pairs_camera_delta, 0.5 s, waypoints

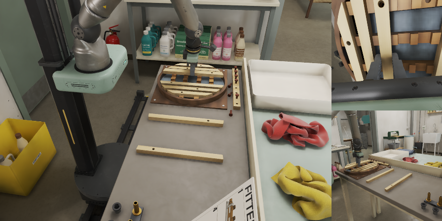R 129 -188 1280, 5 67 74, -16 74 -65, 20. Base. Camera 703, -2 -78 -62

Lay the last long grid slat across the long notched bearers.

position x=+1 y=+3 z=+6 rotation rx=-9.1 ry=-0.9 rz=+1.5 grip=-20 | base forward=+0 left=+0 turn_left=+0.0
